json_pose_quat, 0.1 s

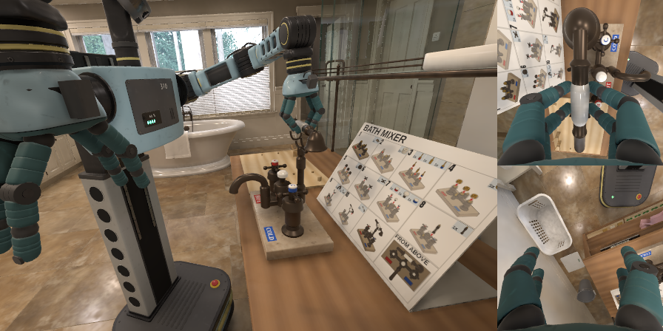R 345 -429 304, 0 0 -100, 0 100 0, 112, tips 19 -66 131, 19 66 131, -19 66 131, -19 -66 131. L 542 25 291, 7 2 -100, -91 -40 -7, 19, tips 19 17 130, 19 -18 131, -19 -18 130, -19 17 130. Base. Camera 586 -578 416, -30 89 -36, 95 29 -7
{"right": {"position": [0.345, -0.429, 0.304], "rotation": [0.001, 0.000, -1.000, -0.001], "gripper": 0.112, "thumb": [0.019, -0.066, 0.131], "index": [0.019, 0.066, 0.131], "middle": [-0.019, 0.066, 0.131], "ring": [-0.019, -0.066, 0.131]}, "left": {"position": [0.542, 0.025, 0.291], "rotation": [0.026, -0.838, 0.545, -0.024], "gripper": 0.019, "thumb": [0.019, 0.017, 0.130], "index": [0.019, -0.018, 0.131], "middle": [-0.019, -0.018, 0.130], "ring": [-0.019, 0.017, 0.130]}, "base": [0.000, 0.000, 0.000]}

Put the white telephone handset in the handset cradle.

{"right": {"position": [0.344, -0.429, 0.304]}, "left": {"position": [0.542, 0.024, 0.287], "rotation": [0.025, -0.837, 0.545, -0.024], "gripper": 0.004, "thumb": [0.019, -0.005, 0.120], "index": [0.019, 0.018, 0.109], "middle": [-0.019, 0.017, 0.110], "ring": [-0.019, -0.018, 0.110]}}
